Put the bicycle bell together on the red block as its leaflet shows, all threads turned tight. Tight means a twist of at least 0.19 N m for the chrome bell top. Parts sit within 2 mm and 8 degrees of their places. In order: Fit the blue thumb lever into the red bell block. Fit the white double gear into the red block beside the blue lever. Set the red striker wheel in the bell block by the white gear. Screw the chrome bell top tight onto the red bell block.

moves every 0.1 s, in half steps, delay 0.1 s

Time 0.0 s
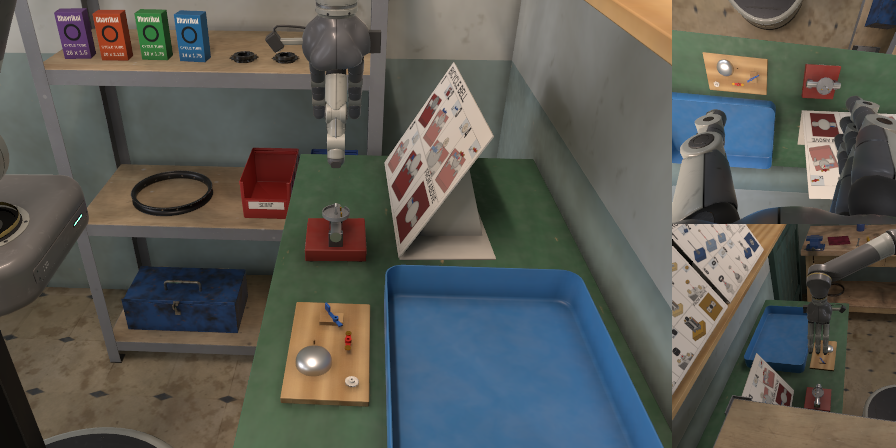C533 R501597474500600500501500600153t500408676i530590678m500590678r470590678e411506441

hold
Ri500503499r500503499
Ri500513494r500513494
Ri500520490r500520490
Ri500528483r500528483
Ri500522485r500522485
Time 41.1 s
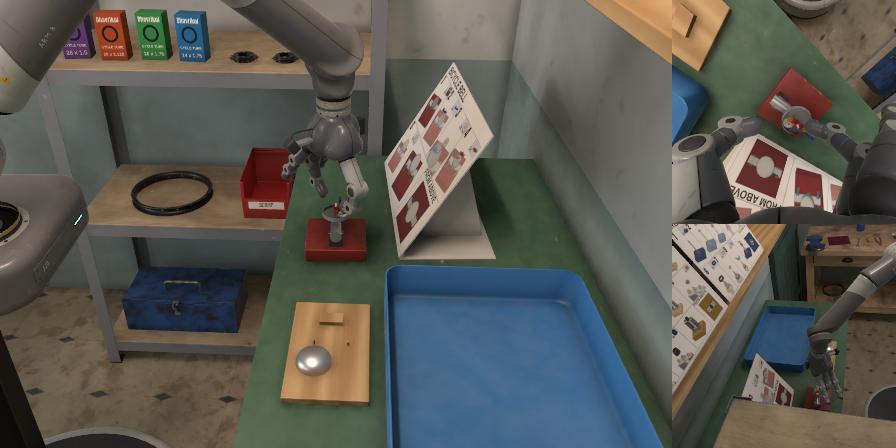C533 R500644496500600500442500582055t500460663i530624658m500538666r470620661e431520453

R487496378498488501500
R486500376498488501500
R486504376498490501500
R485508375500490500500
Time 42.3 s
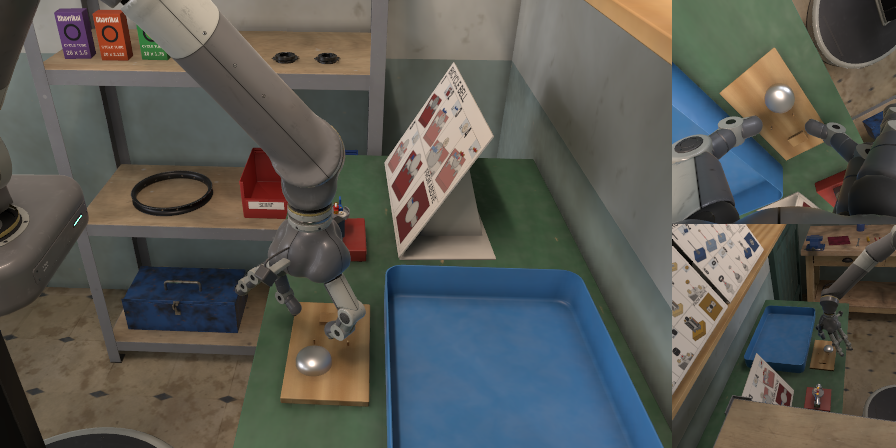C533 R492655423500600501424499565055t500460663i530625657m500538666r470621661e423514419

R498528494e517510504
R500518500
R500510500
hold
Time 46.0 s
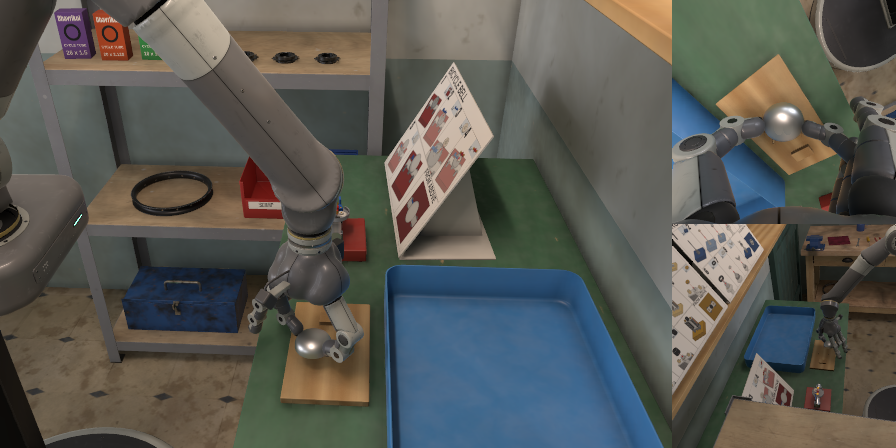C533 R492661421500600500424500565046t500463660i530595676m500533662r470606672e428517418

hold
hold
R500484504500496500500
R500466512500492500500
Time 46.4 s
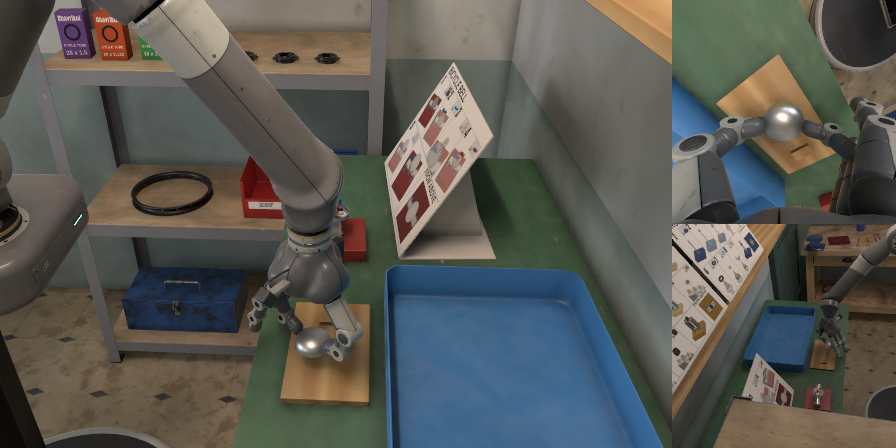C533 R492660422500600500424500565046t500463660i530595676m500533662r470606672e427517418

R503452531500488500500
R505448553500484500500
R509452577500482500500
R511460592500480500500
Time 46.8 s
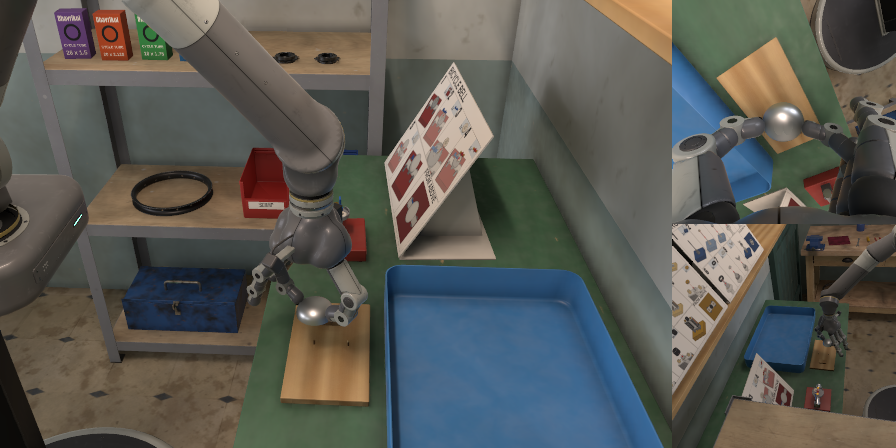C533 R493650431500600500417500556046t500463660i530595676m500533662r470606672e422513421

R512468601501480502500
R511474604501480502500
R511480607500480500500
R513484607500480500500
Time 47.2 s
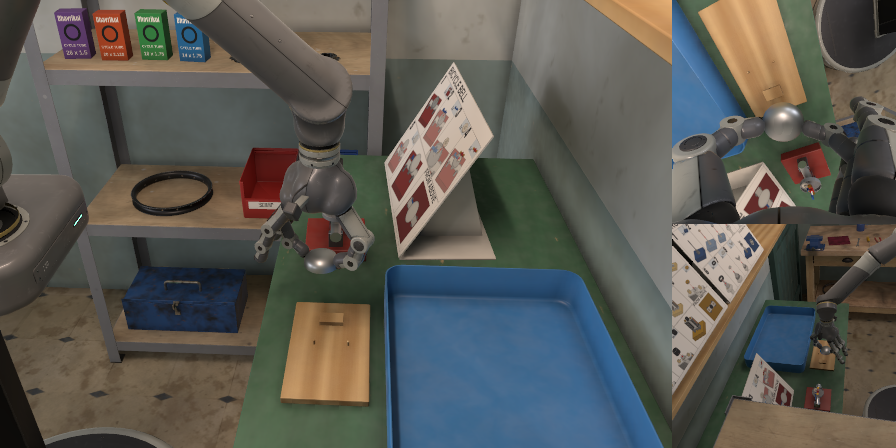C533 R495643453500600500410500543046t500463660i530595676m500533662r470606672e422512428

R512490608500480500500
R511494607502480499500e522516543
R511496607502480499500
R511498607500480500500
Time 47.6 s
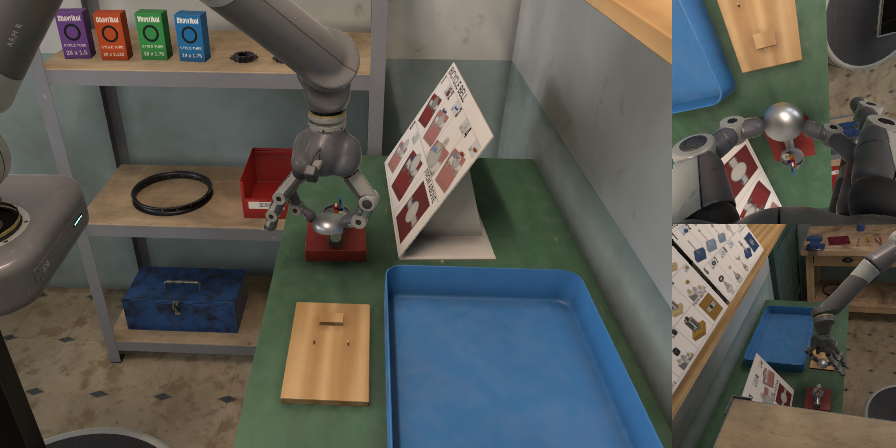C533 R498641477500600500404500528046t500463660i530595676m500533662r470606672e426514437

R513502603500480500500
R511506597502482499500
R508510580502488499500
R505514561502492499500
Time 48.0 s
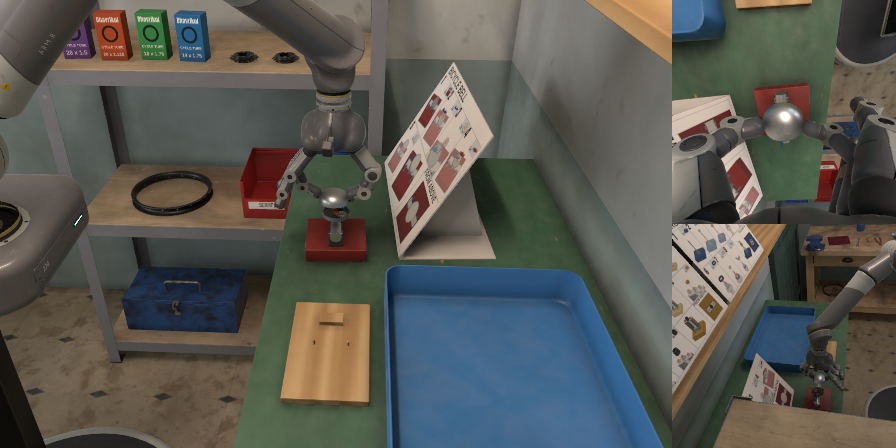C533 R500642500500600500401500514046t500463660i530595676m500533662r470606672e433521447

R504518536
R502520515502498499500
R500516504
R500508500
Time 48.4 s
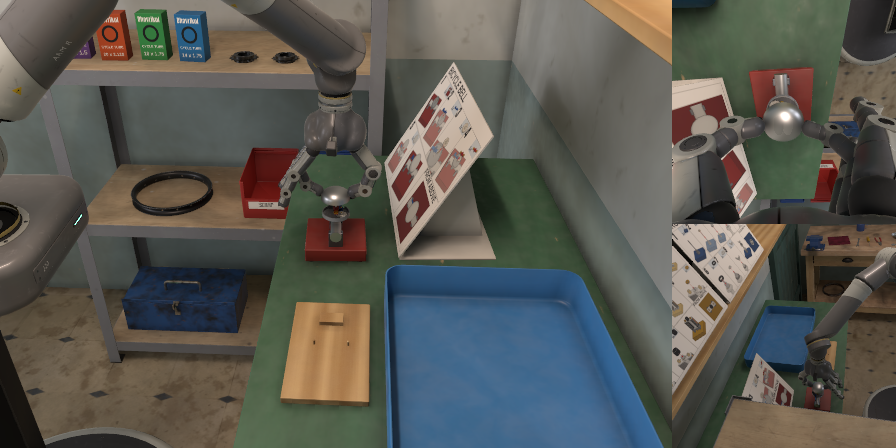C533 R501646507500600500401500511046t500463660i530595676m500533662r470606672e437525452

R499504498
hold
hold
hold
hold
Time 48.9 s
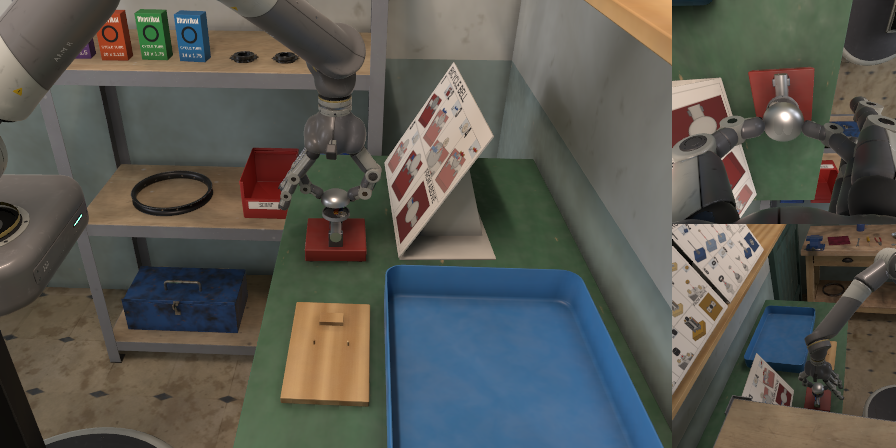C533 R501647507500600500401500511046t500463660i530595676m500533662r470606672e437525451

R502506499
R503510501
R501512502t500506497m500494498
R500512500
R499510498
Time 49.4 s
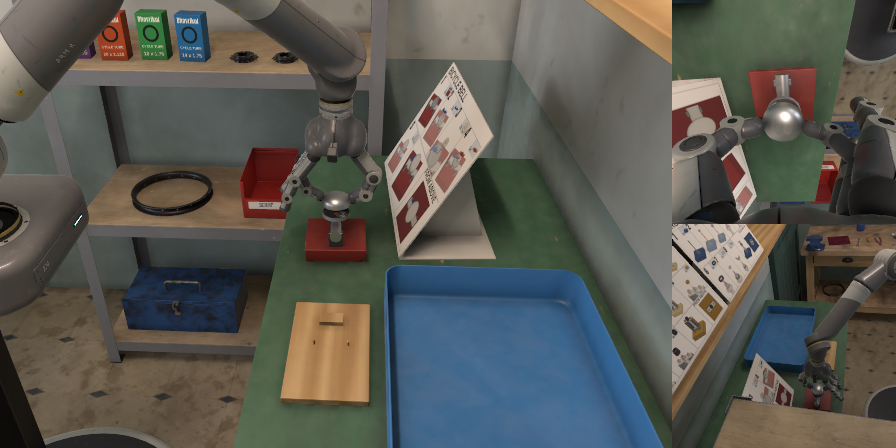C533 R501648507500600500401500511046t500464660i530595676m500533662r470606672e438526452

R499506498
R500504500
R500506500
R502506499
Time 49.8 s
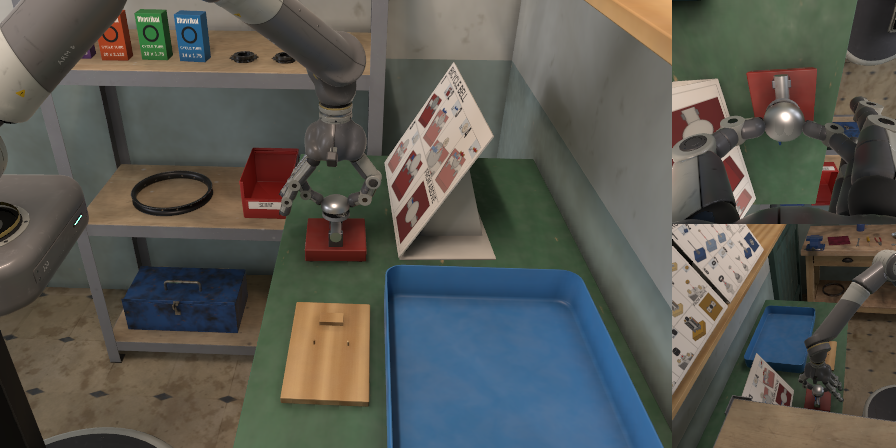C533 R501650507500600500401500511046t500464660i530595676m500534662r470606672e439527452

R500504500
R498504501
R498504501
hold
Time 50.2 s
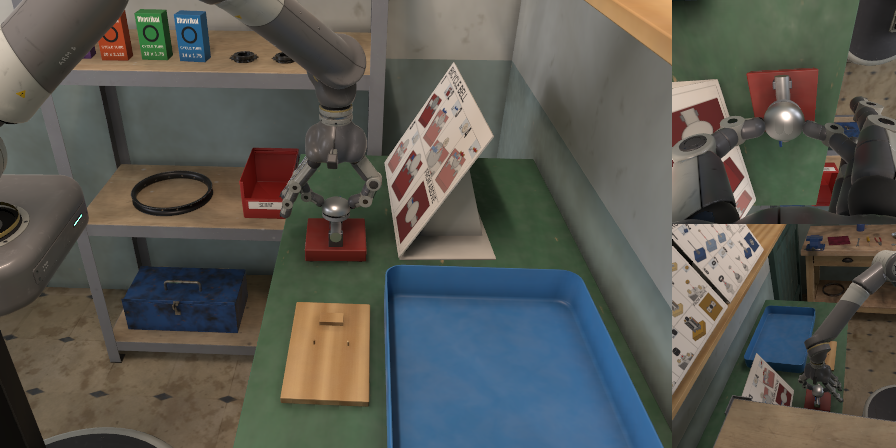C533 R501651507500600500401500511046t500464659i530595676m500534662r470606672e439527452

hold
R498504501500520500500t500507497i500501499m500488496
R498504501500542500500t500508497m500487495
R498504501498560501500t500509497i500500499m500486495
R498504501498576501500
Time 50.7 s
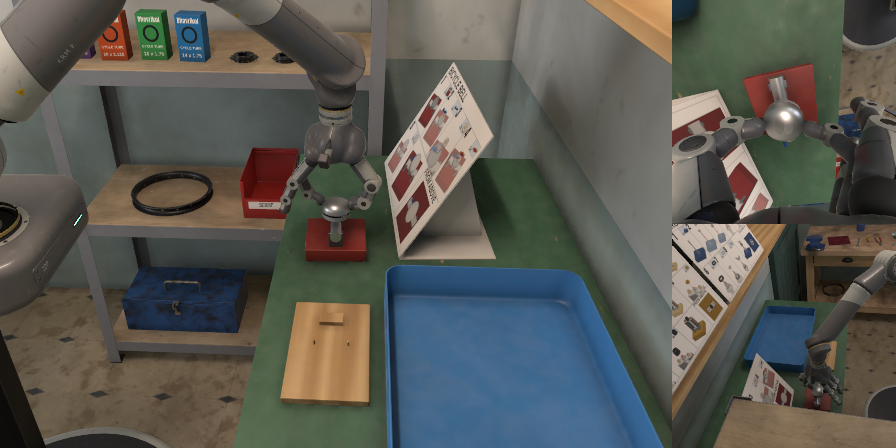C533 R501651507500600500405500532046t500464659i530595676m500533662r470606672e438527453

R498504501500592500500i500500501
R498504501500602500500
R499504503500606500500
R499504503500610500500e483496537
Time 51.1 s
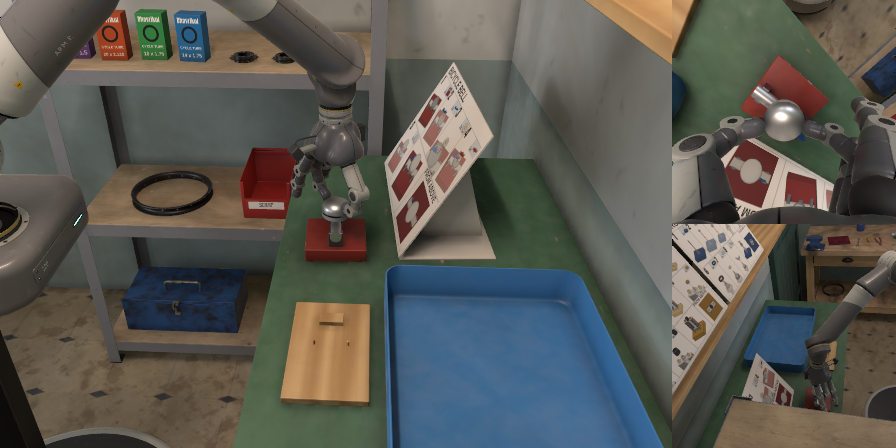C533 R501651507500600500450500587046t500464659i530596676m500533661r470606672e436526458

R501504502500612500500
R501504502500612500500
R500504500502612499500
R500504500502610499500
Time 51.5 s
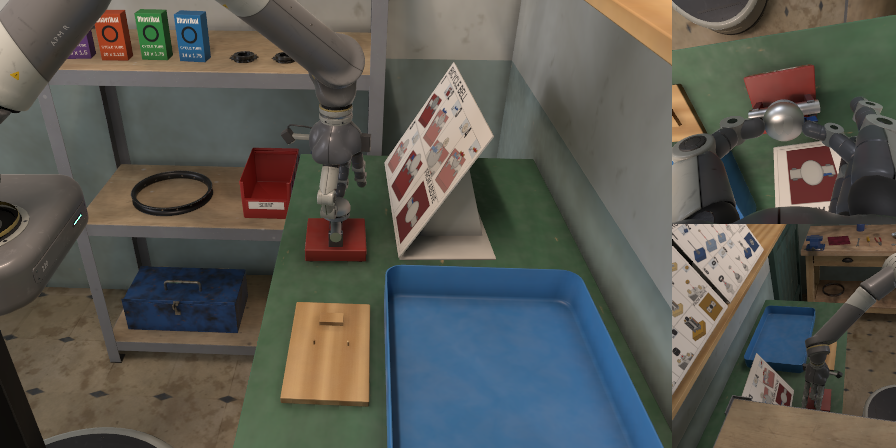C533 R501651507500600500533500594046t500464659i530595677m500533661r470606672e432525466

R500502500500610500500
R500502500500612500500
R500502500500612500500
R500502500500610500500
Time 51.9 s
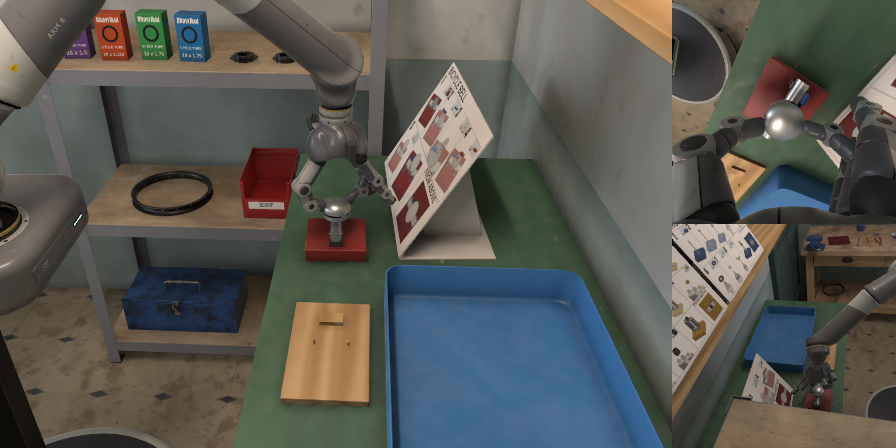C533 R501651507500600500593500537046t500464659i530595677m500533662r470606672e428525472

R502502499500610500500e480508539
R499502498500612500500
R499502498500610500500
R499502498500610500500
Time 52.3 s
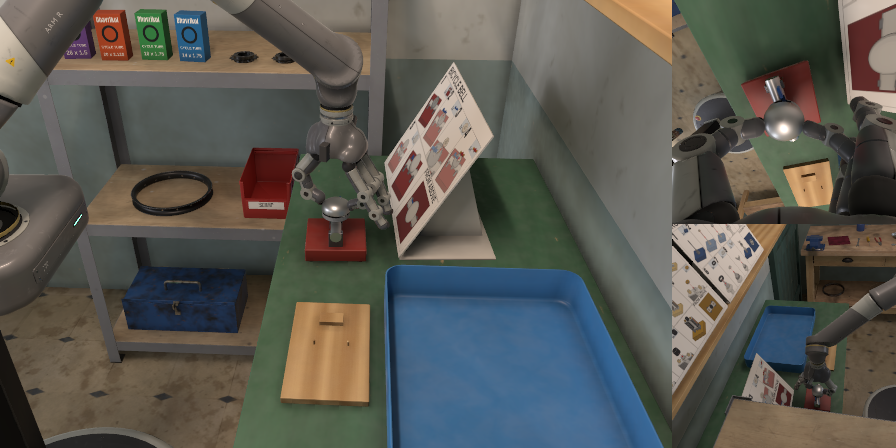C533 R501651507500600500588500453046t500464659i530595677m500533662r470606672e424527480

R499502498499610498500
R499502498499610498500
R499502498500610500500
R499502498498610501500
